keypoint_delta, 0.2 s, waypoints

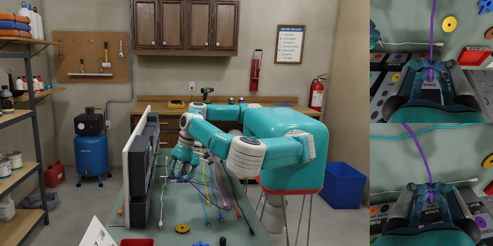R 8 525 1103, -26 96 -15, -70 -29 -65, 9, tips 0 -9 122, 8 0 123, 0 14 124, -15 0 124. L -25 437 948, -25 97 -1, 73 18 -66, 10, tips 0 8 122, 10 0 123, 0 -15 123, -13 0 124. Base. Camera 626, 0 24 97, 100 -2 0

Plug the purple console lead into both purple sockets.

R462524502493496491507501502t500511493i483500489m500479488r521500488 L482513499491497507506501495t500485490i475500482m500527482r528500482 B500500500
